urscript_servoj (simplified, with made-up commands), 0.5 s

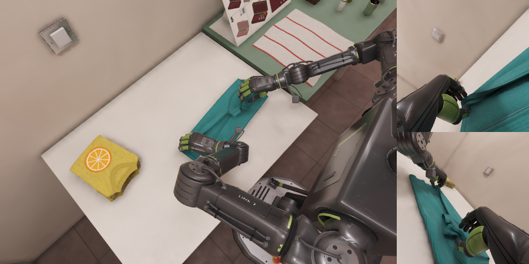R joints 21 71 -57 113 22 -3 38, 436 -222 40, 36 30 -88, 68 56 47, 25, tips 15 27 124, 21 67 125, 4 67 125, -13 67 122, -28 70 109. L joints 84 6 -136 99 -164 96 -52, 519 82 29, 50 29 -81, -84 -6 -54, 21, tips 15 -29 124, 21 -65 125, 4 -65 125, -12 -65 122, -27 -68 109. Torso joints 433. Base. Camera 249 331 942, 27 -32 -91, -82 -57 -4
right: servoj([0.3701, 1.2465, -0.9894, 1.9742, 0.3773, -0.0598, 0.6631])
right: rq_move(188)
right: set_thumb([0.015, 0.027, 0.124])
right: set_index([0.021, 0.067, 0.125])
right: set_middle([0.004, 0.067, 0.125])
right: set_ring([-0.013, 0.067, 0.122])
right: set_little([-0.028, 0.070, 0.109])
left: servoj([1.4653, 0.1102, -2.3696, 1.7265, -2.8618, 1.6730, -0.9123])
left: rq_move(199)
left: set_thumb([0.015, -0.029, 0.124])
left: set_index([0.021, -0.065, 0.125])
left: set_middle([0.004, -0.065, 0.125])
left: set_ring([-0.012, -0.065, 0.122])
left: set_little([-0.027, -0.068, 0.109])
set_torso([0.433])
set_base([0.000, 0.000, 0.0000])

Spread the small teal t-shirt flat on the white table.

right: servoj([0.3640, 1.2578, -0.9644, 2.0192, 0.3839, -0.1349, 0.6779])
right: rq_move(186)
right: set_index([0.021, 0.068, 0.125])
right: set_middle([0.004, 0.068, 0.125])
right: set_ring([-0.013, 0.068, 0.122])
right: set_little([-0.028, 0.069, 0.109])
left: servoj([1.4926, 0.1321, -2.3551, 1.7638, -2.8449, 1.6503, -0.9224])
left: rq_move(198)
left: set_thumb([0.015, -0.030, 0.124])
left: set_index([0.021, -0.066, 0.125])
left: set_ring([-0.012, -0.062, 0.122])
left: set_little([-0.027, -0.064, 0.109])
set_base([0.000, 0.000, -0.0001])
